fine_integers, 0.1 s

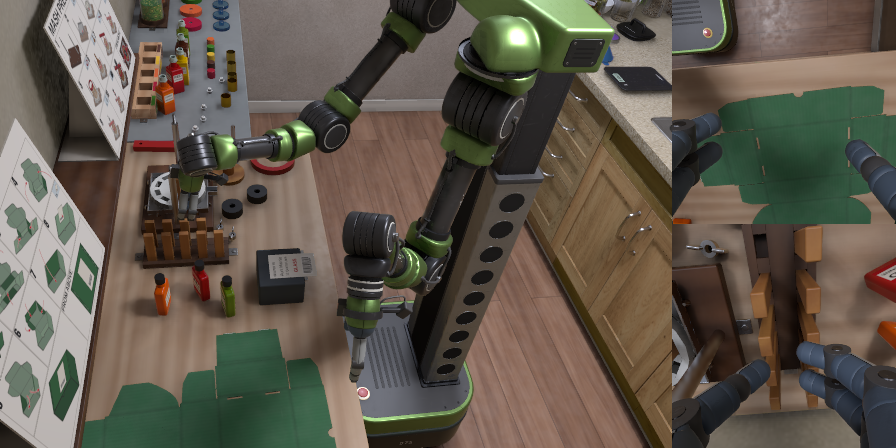R 661 6 154, 19 1 -98, -1 100 1, 19, tips 0 -19 145, 12 18 147, -12 18 147. L 342 510 262, 0 0 -100, 17 98 0, 90, tips 0 54 145, 12 -53 147, -12 -53 147. Base. Camera 550 1103 1170, -17 -70 -69, -98 15 9
66116,648,15363,-175,29535,144,1949,0,-1868,14527,1151,1785,14688,-1152,1797,14671,34214,51034,26233,2720,31292,-20,9019,0,5429,14523,1152,-5300,14679,-1151,-5300,14679,0,0,0

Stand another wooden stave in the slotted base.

66979,3676,13403,-97,30024,-79,1913,0,-1863,14522,1151,1803,14688,-1152,1779,14672,34199,51032,26235,2720,31289,-17,9009,0,5456,14520,1152,-5304,14607,-1152,-5304,14607,-12,-13,1
